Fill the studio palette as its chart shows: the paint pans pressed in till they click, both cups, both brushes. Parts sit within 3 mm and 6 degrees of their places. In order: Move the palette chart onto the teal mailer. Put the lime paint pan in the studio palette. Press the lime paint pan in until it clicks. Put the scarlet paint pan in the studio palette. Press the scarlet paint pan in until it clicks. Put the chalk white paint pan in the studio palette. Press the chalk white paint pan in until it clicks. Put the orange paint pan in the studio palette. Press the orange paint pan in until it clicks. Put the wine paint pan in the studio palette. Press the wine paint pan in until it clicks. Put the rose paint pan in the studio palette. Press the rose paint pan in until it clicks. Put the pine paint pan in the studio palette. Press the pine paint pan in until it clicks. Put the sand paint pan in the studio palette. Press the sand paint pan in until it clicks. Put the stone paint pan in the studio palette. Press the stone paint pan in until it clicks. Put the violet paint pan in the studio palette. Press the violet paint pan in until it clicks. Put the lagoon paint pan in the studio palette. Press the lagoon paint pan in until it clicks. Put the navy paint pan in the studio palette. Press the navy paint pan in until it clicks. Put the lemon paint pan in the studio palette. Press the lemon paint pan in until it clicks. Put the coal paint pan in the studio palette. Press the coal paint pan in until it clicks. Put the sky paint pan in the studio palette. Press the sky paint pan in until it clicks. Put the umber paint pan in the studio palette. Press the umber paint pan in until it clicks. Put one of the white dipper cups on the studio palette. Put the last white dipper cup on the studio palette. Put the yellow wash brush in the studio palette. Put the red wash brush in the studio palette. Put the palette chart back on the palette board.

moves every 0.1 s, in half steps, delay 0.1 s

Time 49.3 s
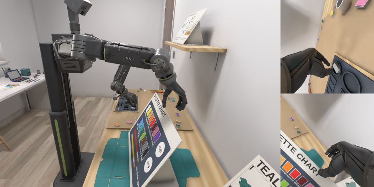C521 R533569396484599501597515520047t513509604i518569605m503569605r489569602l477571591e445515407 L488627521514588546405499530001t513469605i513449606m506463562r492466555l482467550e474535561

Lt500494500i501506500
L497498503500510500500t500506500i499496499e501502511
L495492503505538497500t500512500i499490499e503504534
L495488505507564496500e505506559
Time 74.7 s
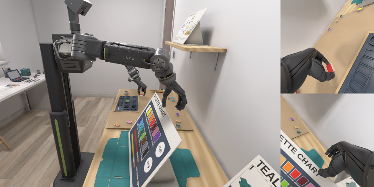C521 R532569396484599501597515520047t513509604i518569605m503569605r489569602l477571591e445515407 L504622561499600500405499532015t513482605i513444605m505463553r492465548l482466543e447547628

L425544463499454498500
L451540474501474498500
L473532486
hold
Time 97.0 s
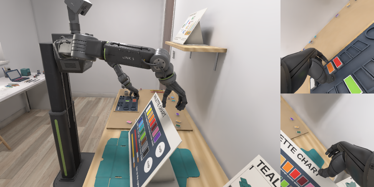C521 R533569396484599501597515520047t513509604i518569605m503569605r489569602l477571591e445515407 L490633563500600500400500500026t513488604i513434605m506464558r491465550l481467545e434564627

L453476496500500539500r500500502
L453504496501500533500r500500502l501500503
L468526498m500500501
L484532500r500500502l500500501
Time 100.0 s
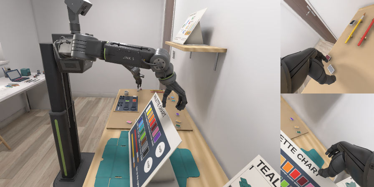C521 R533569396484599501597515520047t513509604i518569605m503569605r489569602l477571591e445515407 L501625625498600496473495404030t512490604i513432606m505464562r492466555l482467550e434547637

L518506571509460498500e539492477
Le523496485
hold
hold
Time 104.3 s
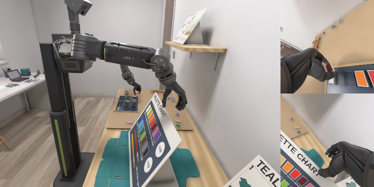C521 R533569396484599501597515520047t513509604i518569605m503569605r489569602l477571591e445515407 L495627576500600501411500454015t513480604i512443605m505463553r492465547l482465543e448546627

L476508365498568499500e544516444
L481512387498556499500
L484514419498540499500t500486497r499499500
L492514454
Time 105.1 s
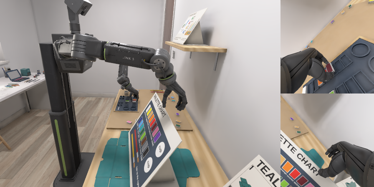C521 R533569396484599501597515520047t513509604i518569605m503569605r489569602l477571591e445515407 L490631548500600500400500500015t512480604i512443605m505463553r491464547l482465543e457551615

hold
L497506503
L495514505498500501500
L495520505
L497520505
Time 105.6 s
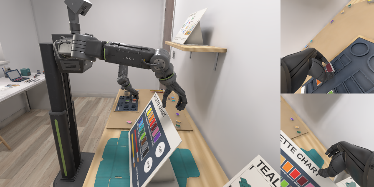C521 R533569396484599501597515520047t513509604i518569605m503569605r489569602l477571591e445515407 L490632548500600500400500500015t512480604i512443605m505463553r491464547l482465543e457552615

L501514504
L503508503
L504504501
hold
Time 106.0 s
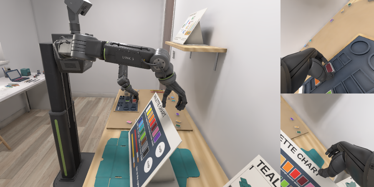C521 R532569396484599501597515520047t513509604i518569605m503569605r489569602l477571591e445515407 L490634548500600499400500500015t511481605i512443605m505463553r491464547l482465543e456553614

hold
hold
L499504502i502511497
hold
Lt501488497i501508498
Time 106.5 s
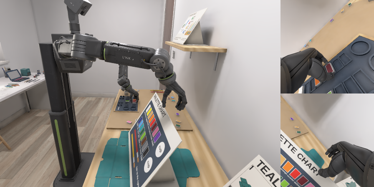C521 R532569396484599501597515520047t513509604i518569605m503569605r489569602l477571591e445515407 L491634548500600499400500500015t511482605i513444605m505463553r491464547l482465543e456553614

L498504501t500496499i500503499
L494502500t500501500i500499500
Lt500501500
Lt500502500i500498500
Lt500502500i500498500
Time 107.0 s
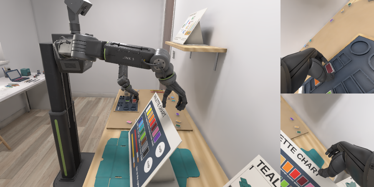C521 R533569396484599501597515520047t513509604i518569605m503569605r489569602l477571591e445515407 L490634548500600499400500500018t511484605i512443605m505463553r491464547l482465543e456553614

Lt500505500i500494500m500500501r500501501l500500501
Lt501505500i500491501m500501505r500501504l500501503
L498498501t501503500i500490501m500500505r500501503
L499484502500500506500t501501500i500495501m500500505r501502503l501501504
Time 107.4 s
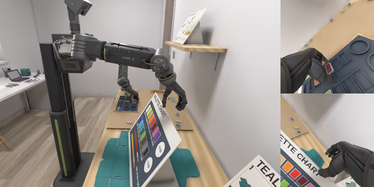C521 R533569396484599501597515520047t513509604i518569605m503569605r489569602l477571591e445515407 L490634548500600499400500500026t511488605i512435605m505463556r491465550l482466545e456553614

L495470503500500515500t501500500i501500500m500500505r501502503l501501503
L474466503501500527500l501501503e513462506
L451474504501500535500m500500503r500500502
L452502502502500532500
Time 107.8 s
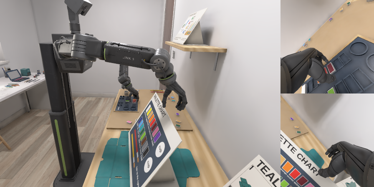C521 R533569396484599501597515520047t513509604i518569605m503569605r489569602l477571591e445515407 L488630548491600499400491500027t512488605i513433605m505463561r492467553l482467549e457550615

L467526501r500500501l500500501
L483532502i499500500r500500501
L489528503
L488516505r500499501
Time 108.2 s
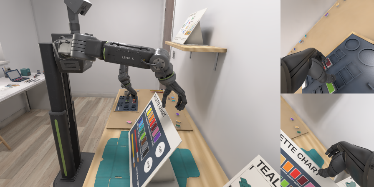C521 R532569396484599501597515520047t513509604i518569605m503569605r489569602l477571591e445515407 L484631548482598500402482500028t512488605i512432604m505463562r492467554l482467550e458548615

L490508506i501502501
L490506506
Li501504501
Li501504501
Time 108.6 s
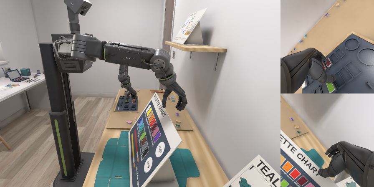C521 R533569396484599501597515520047t513509604i518569605m503569605r489569602l477571591e445515407 L484630548482598500402482500029t512488605i512431605m505463562r492466555l482467550e458549615

Li501505501
hold
Li501507500
L493506504t500502500i501505500
L493492504
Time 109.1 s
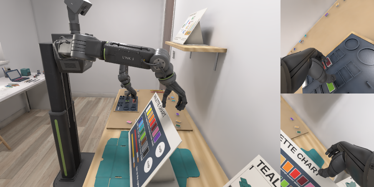C521 R532569396484599501597515520047t513509604i518569605m503569605r489569602l477571591e445515407 L483630548482598500402482500029t512488605i512430606m505463562r492466555l482467550e458548616

L493476494499502502500t500501500e509482498
L497466449499514498500i501504500e527488468
L498464398498526491500i500499500e546498429
L500474355499532487500i499497500e556514391
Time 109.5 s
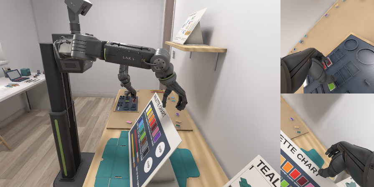C521 R533569396484599501597515520047t513509604i518569605m503569605r489569602l477571591e445515407 L483628546481598500402481502028t512490605i513435606m505463562r492466555l482467550e459547615

L502484331499534487500e556522368
L500490322497532487500e547526355
L499494320497532487500e536524350
L499496320495530486500e524522347
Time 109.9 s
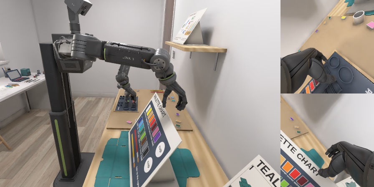C521 R533569396484599501597515520047t513509604i518569605m503569605r489569602l477571591e445515407 L484625522487599503403487519029t512490605i512432606m505463562r492466555l482467550e467550597

L498500321495530486500e512520348
L499502328493530488500e500518353
L500504337493530488500e483528369
L500508361492526490500e470544395
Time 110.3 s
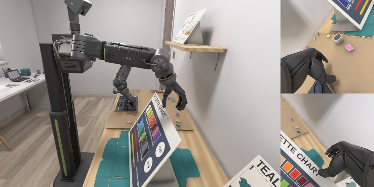C521 R533569396484599501597515520047t513509604i518569605m503569605r489569602l477571591e445515407 L484625494494600503406493535029t512490605i512432606m505463562r492466555l482467550e470553573

L498510390494520490500e461554421
L498510431e468546450
L499506467497506495500
hold
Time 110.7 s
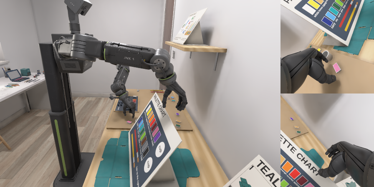C521 R533569396484599501597515520047t513509604i518569605m503569605r489569602l477571591e445515407 L484626474499600501411498546029t512490605i512432606m505463562r492466555l482467550e466559558

hold
hold
hold
hold
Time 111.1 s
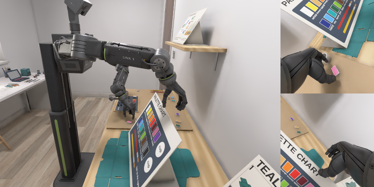C521 R533569396484599501597515520047t513509604i518569605m503569605r489569602l477571591e445515407 L484627473500600500412500547029t512490605i512432606m505463562r492466555l482467550e464561557

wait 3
L498526506t500495500i500505500e481530501
L498550508e464552503
L498556508t500495500i500506500e460558502
L498544506t500496500i500507500e467546499
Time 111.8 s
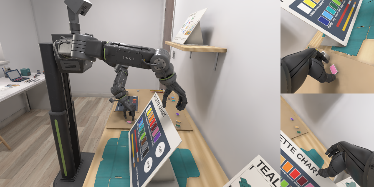C521 R533569396484599501597515520047t513509604i518569605m503569605r489569602l477571591e445515407 L484631473500600500412499547024t512486605i512436606m505463562r492466555l482467550e462564558

L499526504t500496500i500507500
Lt500496500i500507500
Lt500495500i501508500
Lt500497500i500505499
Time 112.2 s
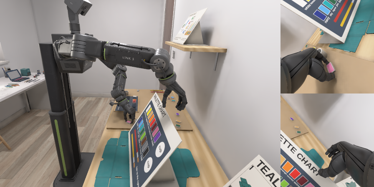C521 R533569396484599501597515520047t513509604i518569605m503569605r489569602l477571591e445515407 L485635473500600500412500547017t512483605i512443606m505463562r492466555l482467550e458570558

Lt501492498i502509497m500500499r499500499l500500499
Lt501487496i502514495m500500497r499500497l500500498
L497498503t501485496i502515495l501500498
L495488503i502514496m500500497l501500498
L497474510498498499500t501486497m500500497r500500498l501499498e497506512
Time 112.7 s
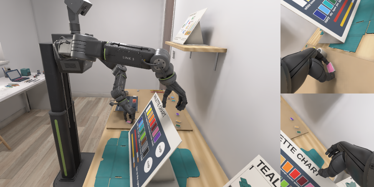C521 R533569396484599501597515520047t513509604i518569605m503569605r489569602l477571591e445515407 L485636473500600500412500547015t513482604i513445605m505463560r491466553l482467548e458570558

L501462544498488499500r500500498e501508544
L506456586500478500500m500500497r500500498l500500498e510502579
L509462629500470500500e512496609
L512470654500468500500m500500498r500500498l500500498e507492628
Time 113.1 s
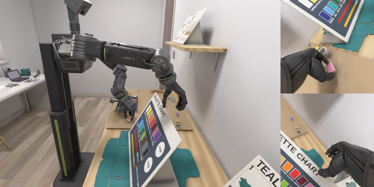C521 R533569396484599501597515520047t513509604i518569605m503569605r489569602l477571591e445515407 L485631478500600500410500543015t513482604i513445605m505463557r491466551l482467546e459571564

L513480667500468500500m500500498r500499498e496490638
L512488673500468500500e485488639
L512494673502468501500e478484637
L512498673502468501500t502486497m500499498r500499499l500499499e469482632
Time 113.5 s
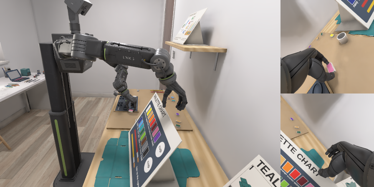C521 R533569396484599501597515520047t513509604i518569605m503569605r489569602l477571591e445515407 L487627503500600499404500527015t513482604i513445605m505463554r492466549l482467544e459570585

L511502667502468501500e463478623
L510506656502470501500e458476611
L508512633502474501500e462478589
L505514605500480500500r500499499l500499499
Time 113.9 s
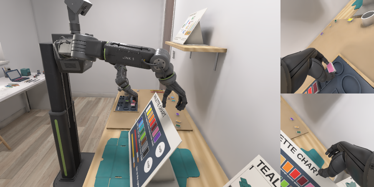C521 R533569396484599501597515520047t513509604i518569605m503569605r489569602l477571591e445515407 L489627528500600499401500510016t513482604i513445605m505462552r492465548l482466543e454567605

L503516567
L500516537
hold
L498506506502498501500
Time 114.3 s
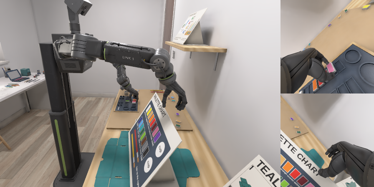C521 R532569396484599501597515520047t513509604i518569605m503569605r489569602l477571591e445515407 L490630541500600499400500502016t513482604i513445605m505462552r492464547l481465543e449565614

hold
hold
hold
L499504504
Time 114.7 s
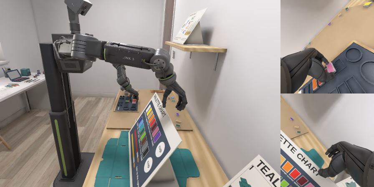C521 R533569396484599501597515520047t513509604i518569605m503569605r489569602l477571591e445515407 L490631542500600500400500501016t513482604i513445605m505462552r492464547l481465543e449565614

L499510504
L499516504
L499518504
L501514502
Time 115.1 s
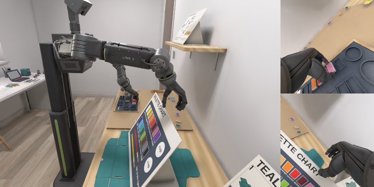C521 R533569396484599501597515520047t513509604i518569605m503569605r489569602l477571591e445515407 L490632542500600500400500501016t513482604i513445605m505462552r492464547l481465543e449566613

L504508501
hold
hold
L501502502
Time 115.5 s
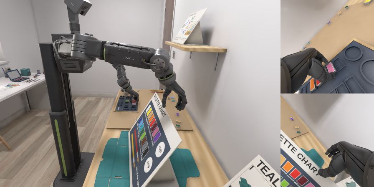C521 R532569396484599501597515520047t513509604i518569605m503569605r489569602l477571591e445515407 L491634542500600500400500501016t513483604i513445605m505462552r492464547l481465543e448566613

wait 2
L498500501t501492499i501506499
L495500503t500499500i500499500
Lt500501500i500499500
L495500503t500501500i500498500
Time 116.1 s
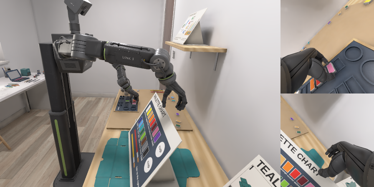C521 R532569396484599501597515520047t513509604i518569605m503569605r489569602l477571591e445515407 L491634542500600500400500501017t513484605i513445606m505462552r492464547l481465543e448566613

Lt500502500i500498500
Lt500503500i500497500
Lt500507500i500489500m500501504r500502502l500501503
L498498501t500504500i500488500m500502506r500503503
